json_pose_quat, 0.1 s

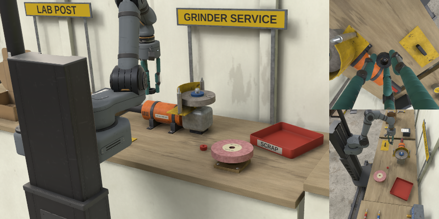R 514 101 213, 1 0 -100, -100 4 -1, 38. Camera -927 -972 753, 77 54 -33, 55 -83 -6
{"arm": {"position": [0.514, 0.101, 0.213], "rotation": [0.002, -0.694, 0.720, -0.003], "gripper": 0.038}}

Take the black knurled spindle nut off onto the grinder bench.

{"arm": {"position": [0.506, 0.110, 0.180], "rotation": [0.003, -0.636, 0.772, -0.001], "gripper": 0.032}}
